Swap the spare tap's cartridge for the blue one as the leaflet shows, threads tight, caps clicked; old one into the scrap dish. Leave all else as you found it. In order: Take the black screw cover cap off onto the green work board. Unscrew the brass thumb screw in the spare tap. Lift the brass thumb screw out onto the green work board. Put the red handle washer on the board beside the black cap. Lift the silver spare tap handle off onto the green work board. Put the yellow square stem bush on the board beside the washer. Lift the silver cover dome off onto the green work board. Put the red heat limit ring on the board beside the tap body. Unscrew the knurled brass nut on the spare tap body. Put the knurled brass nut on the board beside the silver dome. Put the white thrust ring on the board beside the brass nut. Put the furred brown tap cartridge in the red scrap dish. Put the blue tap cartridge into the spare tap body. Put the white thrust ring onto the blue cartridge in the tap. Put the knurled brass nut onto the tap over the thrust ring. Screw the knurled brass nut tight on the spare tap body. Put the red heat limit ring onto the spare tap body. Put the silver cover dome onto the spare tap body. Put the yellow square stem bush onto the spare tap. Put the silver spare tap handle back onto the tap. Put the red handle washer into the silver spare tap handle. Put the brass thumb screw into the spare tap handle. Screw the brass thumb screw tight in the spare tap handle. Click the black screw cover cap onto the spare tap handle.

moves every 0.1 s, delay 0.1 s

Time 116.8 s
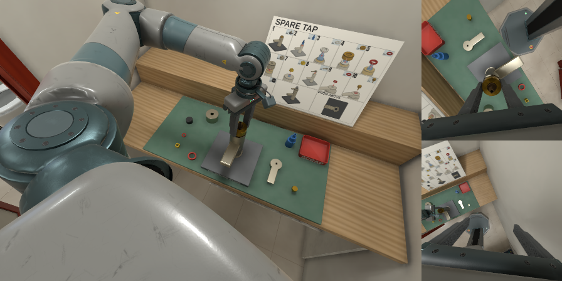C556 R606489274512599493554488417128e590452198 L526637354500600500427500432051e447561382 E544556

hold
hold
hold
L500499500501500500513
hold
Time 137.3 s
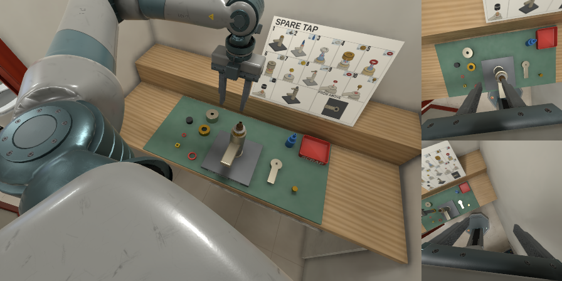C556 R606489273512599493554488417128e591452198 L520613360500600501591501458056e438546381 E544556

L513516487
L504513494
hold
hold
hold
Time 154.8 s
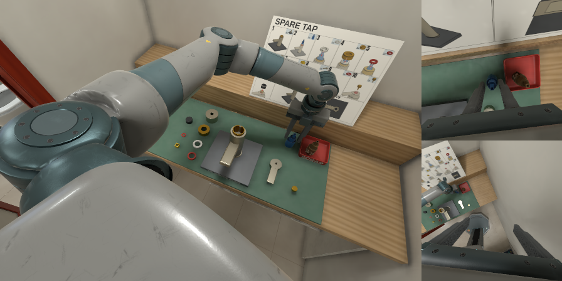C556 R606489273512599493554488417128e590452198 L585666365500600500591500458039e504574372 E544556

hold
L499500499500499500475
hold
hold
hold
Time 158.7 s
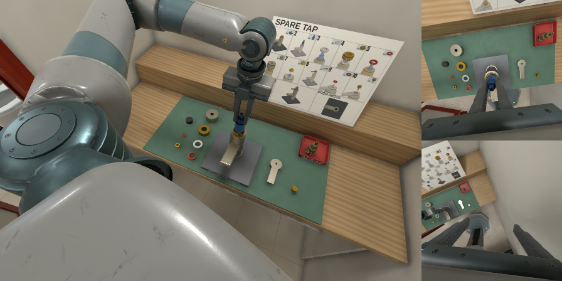C556 R606489273512599493554488417128e590452198 L526624354500600500591500458022e447551383 E544556

L500512498
L500510498
L500506498
hold
L500500498
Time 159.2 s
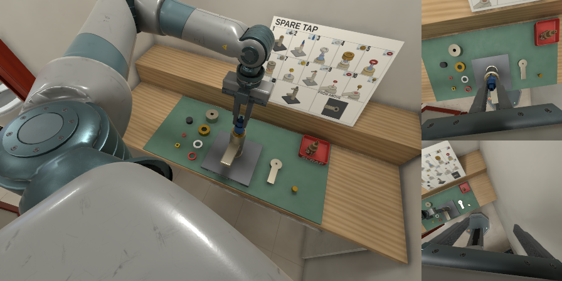C556 R606489273512599493554488417128e591452198 L526628354500600500590500457022e447553383 E544556

hold
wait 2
L500504498
L500509498
L500513498
L500514498
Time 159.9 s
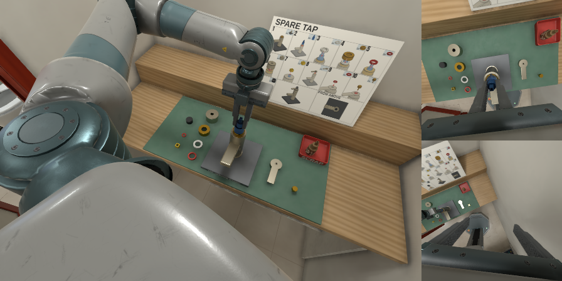C556 R606489273512599493554488417128e591452198 L526630354500600500590500457022e447554383 E544556

L500512498
L500510498
hold
hold
hold
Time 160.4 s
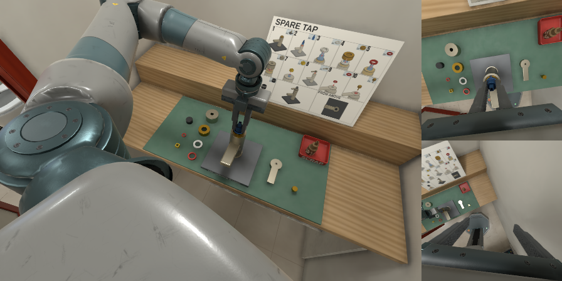C556 R606489273512599493554488417128e591452198 L526635354500600500590500457022e447556383 E544556

L500500498500500500516
hold
hold
hold
hold
hold
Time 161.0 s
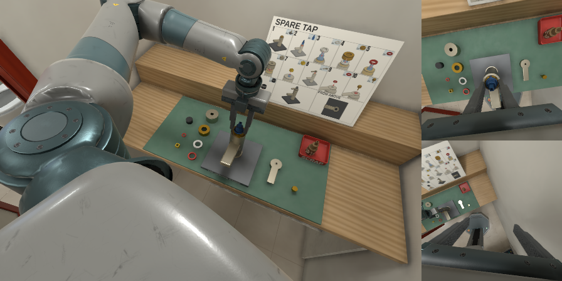C556 R606489273512599493554488417128e591452198 L526635354500600500590500457038e447556383 E544556

L500490499
L500479499
L499462499
Re501501502 L495451500e494474500
L483454503
L469466507
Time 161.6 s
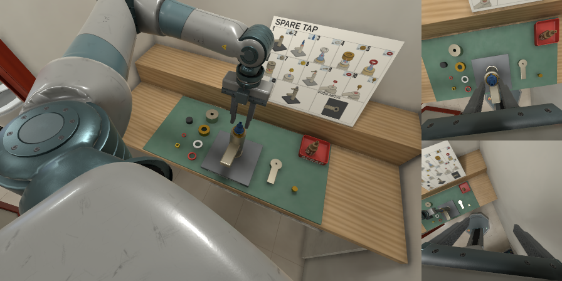C556 R606489273512599493554488417128e590452198 L526626354500600500590500457038e446552383 E544556

L456489511500500500500
L448510514500500500517
L447529514
L450540513
L456547511
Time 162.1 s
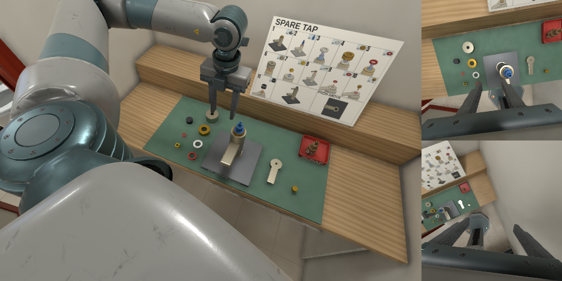C556 R606489273512599493554488417128e591452198 L509622359501600500590500457055e426550378 E544556

L461551510
L467555508
L471558507501499500500e481512489
L476560505
L481559504
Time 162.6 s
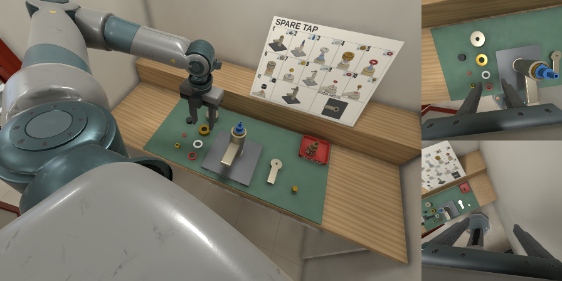C556 R606489274512599493554488417128e591452198 L492647364500600500591500458055e410558371 E544556

L487555502
L492547501
L496536500
L498525499
L499514499
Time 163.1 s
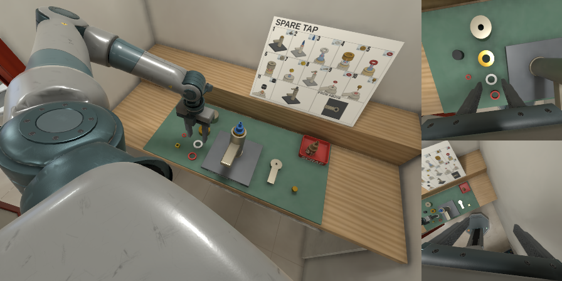C556 R606489274512599493554488417128e591452198 L488666365500600500591500458055e411563370 E544556

hold
L500501499500500500500
hold
hold
hold
hold
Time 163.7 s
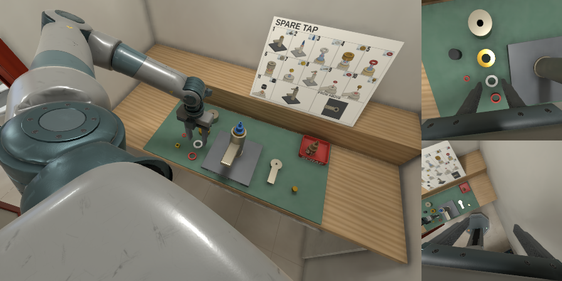C556 R606489274512599493554488417128e591452198 L488670365500600500591500458055e412564371 E544556

hold
L501498499
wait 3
L500504499
L500510499
L500515498
L500517499
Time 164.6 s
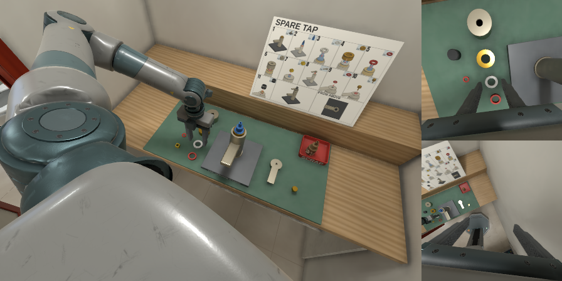C556 R606489274512599493554488417128e591452198 L488672365500600500591500458055e413565371 E544556

L500515498
L500511498
L499506499
L499502499
hold
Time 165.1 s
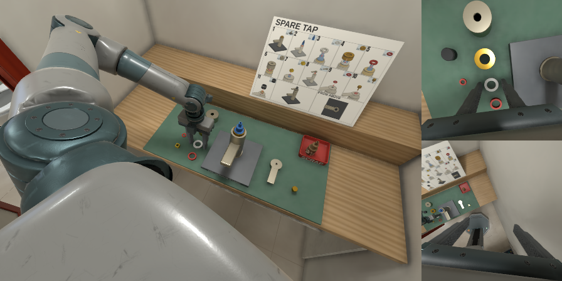C556 R606489274512599493554488417128e591452198 L488678365500600500591500458055e414567371 E544556

L500499498500500500476
hold
hold
L500499499
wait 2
L500488499
L500475499
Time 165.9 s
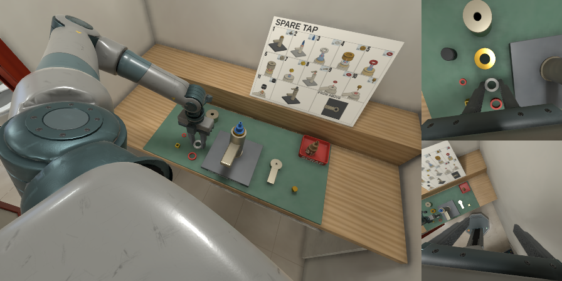C556 R606489274512599493554488417128e591452198 L488678365500600500591500458040e414567371 E544556

L501456498e490481498
L503442497
L507433496
L512430495
L519430493
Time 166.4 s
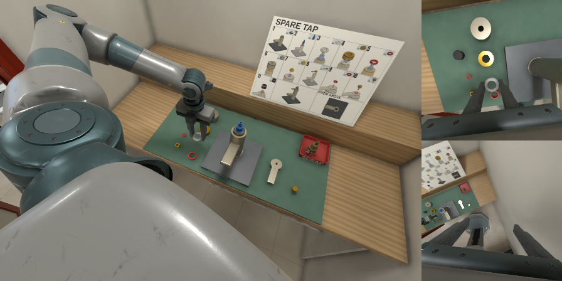C556 R606489273512599493554488417128e591452198 L489660365501600500591500458040e410560370 E544556

L525431492
L531434490
L536437488e535481518
L543441486
L549446484
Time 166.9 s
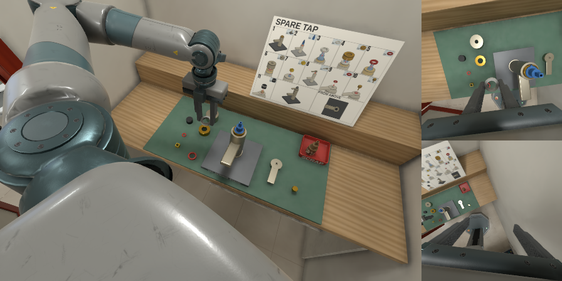C556 R606489274512599493554488417128e591452198 L499632362500600500591500458040e415554373 E544556

L555457482
L557471481
L550493484
L539513487
L523523492
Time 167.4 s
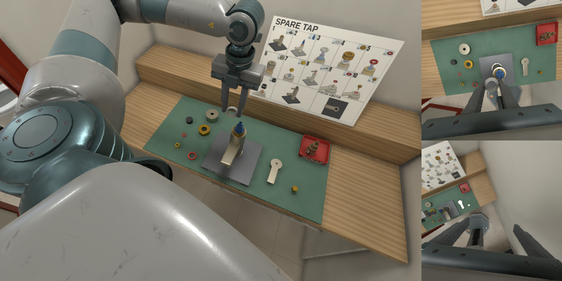C556 R606489274512599493554488417128e590452198 L520617356499600500591501458040e440547382 E544556

L511523495
L503514498
L500507498
hold
hold
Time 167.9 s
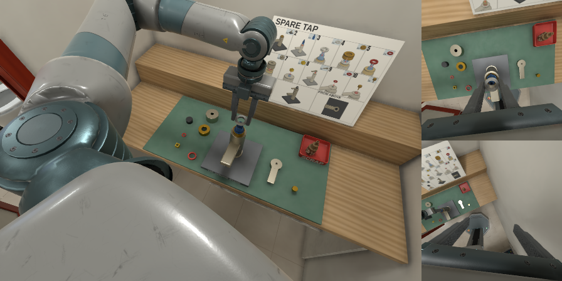C556 R606488273512599493554488417128e590452198 L526624354500600500591500458040e447551383 E544556

hold
hold
L500507498e503501500
L499515498e503504500
L499522498
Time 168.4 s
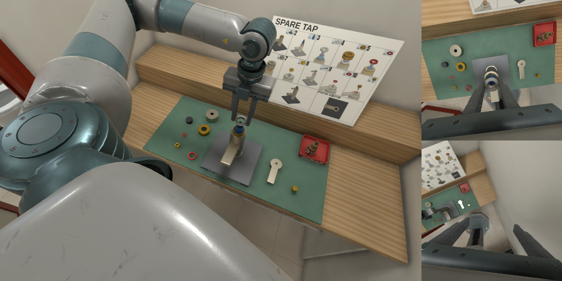C556 R606489273512599493554488417128e590452198 L526625354500600500591500458040e447552383 E544556

L500525498
L500522499
L500517499
hold
L500504499
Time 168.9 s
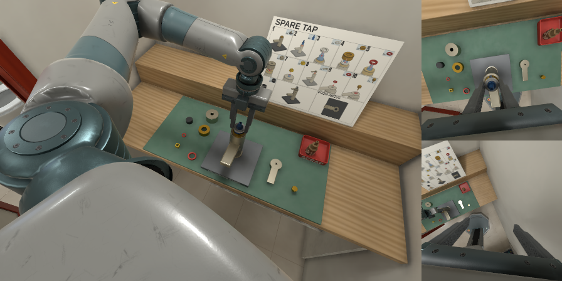C556 R606489273512599493554488417128e590452198 L526635354500600500591500458040e447556383 E544556

hold
hold
hold
hold
L500500498500500500516
hold
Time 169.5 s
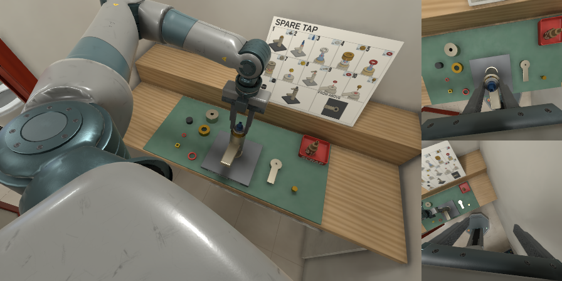C556 R606489273512599493554488417128e591452198 L526636354500600500591500458040e447556383 E544556

hold
hold
hold
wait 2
L500489499
L499478499
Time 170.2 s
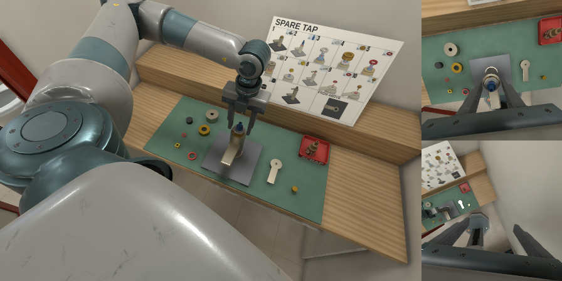C556 R606489273512599493554488417128e590452198 L526636354500600500591500458056e447556383 E544556

L499462500
L497451502
L487452509
L476462519
L465483529e455492491
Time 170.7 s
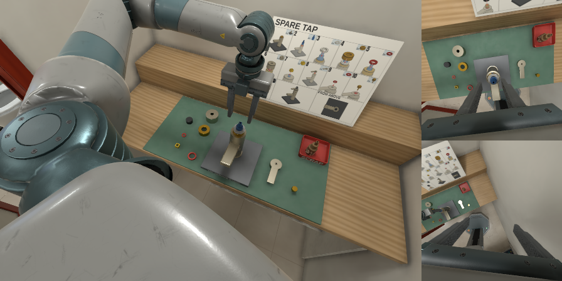C556 R606489273512599493554488417128e590452198 L524620356500600500591500458056e444550383 E544556

Re501501503 L458504536500500500511e450500487
L456522537
L458535535
L463542532
L467548528
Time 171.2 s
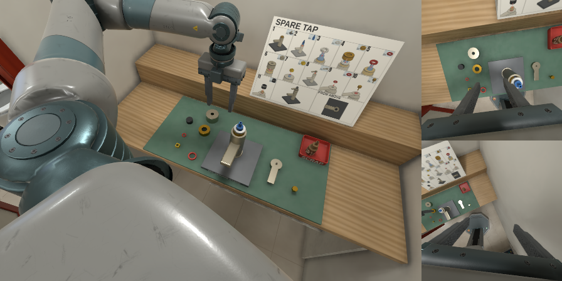C556 R606489274512599493554488417128e591452198 L506627372501600499591499458067e422552376 E544556

L472552524
L475556521
L479559517
L483559513e500513499
L488555508e505513501
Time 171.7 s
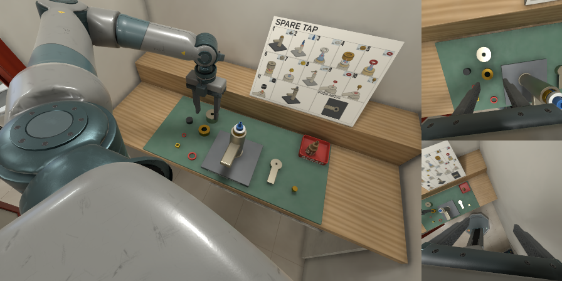C556 R606489273512599493554488417128e591452198 L497648380500600499591499458067e415557373 E544556

L493547505
L496536502
L498525500
L500513499
hold
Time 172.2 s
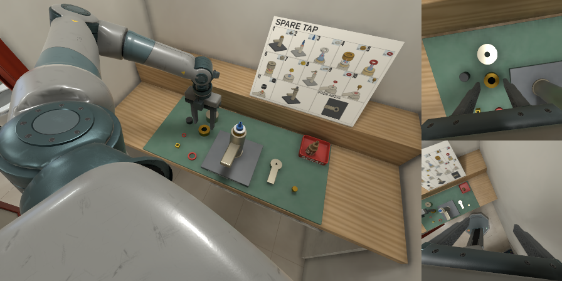C556 R606489273512599493554488417128e591452198 L494666382500600499591500458067e417562374 E544556

L500501499
hold
hold
hold
L500506499
L500513498
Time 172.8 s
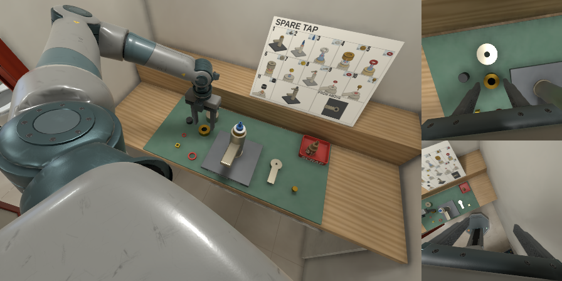C556 R606489273512599493554488417128e591452198 L494667383500600500591500458067e418563374 E544556

L500520498
L500523498
L500520499
L500516499
L500508499
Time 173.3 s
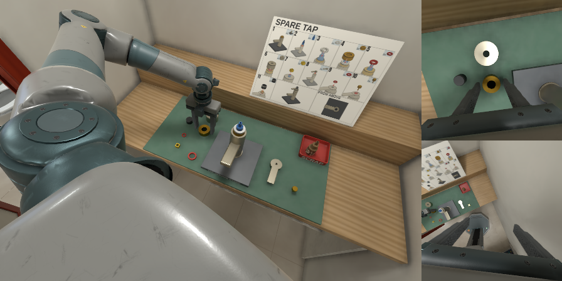C556 R606489273512599493554488417128e591452198 L494675382500600500591500458067e420567374 E544556

hold
hold
L500499498501500500460
L500499499501500500460
L500499499500500500460
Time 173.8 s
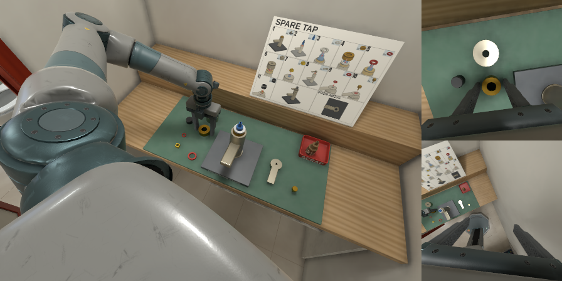C556 R606489273512599493554488417128e591452198 L494677382500600500591500458064e421567374 E544556

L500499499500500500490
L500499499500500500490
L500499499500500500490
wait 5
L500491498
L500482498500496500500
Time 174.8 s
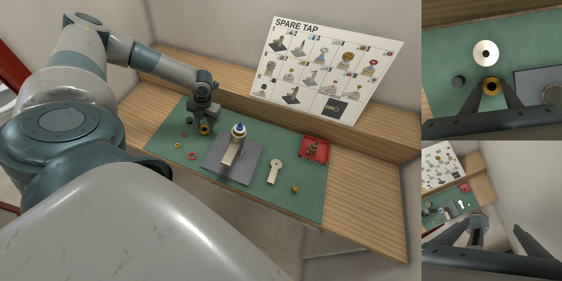C556 R606489273512599493554488417128e591452198 L494677383500600500591500458050e421567374 E544556

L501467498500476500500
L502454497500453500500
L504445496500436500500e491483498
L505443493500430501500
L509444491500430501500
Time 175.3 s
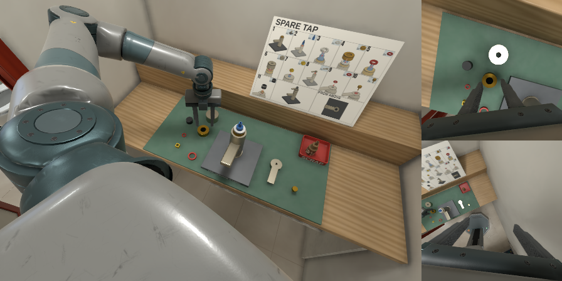C556 R606489273512599493554488417128e591452198 L495661382501600500600499509045e417563373 E544556

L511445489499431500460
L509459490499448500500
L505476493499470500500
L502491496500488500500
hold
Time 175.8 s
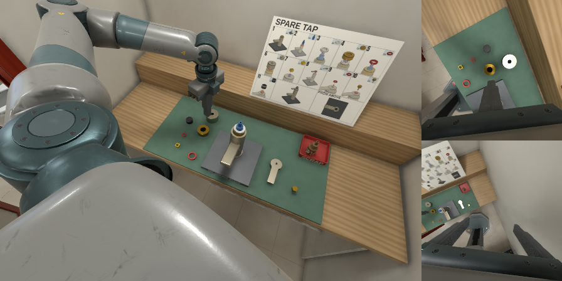C556 R606489274512599493554488417128e591452198 L498644379500600500566500575000e415558373 E544556

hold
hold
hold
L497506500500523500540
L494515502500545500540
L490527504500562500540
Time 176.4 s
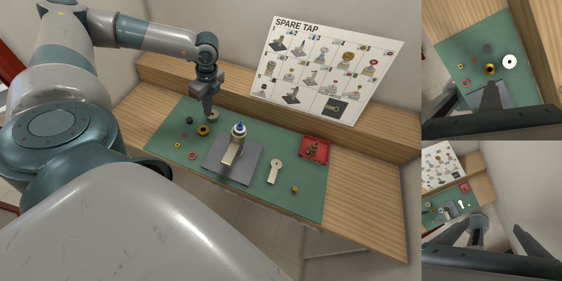C556 R606489273512599493554488417128e591452198 L498644379500600500569500572010e415558373 E544556

L488537506501567500528
L488542506501569500500e502509500
L490541505501570500500e504508501
L493533503501556500500e507508502
L496525501501534500500e506506502
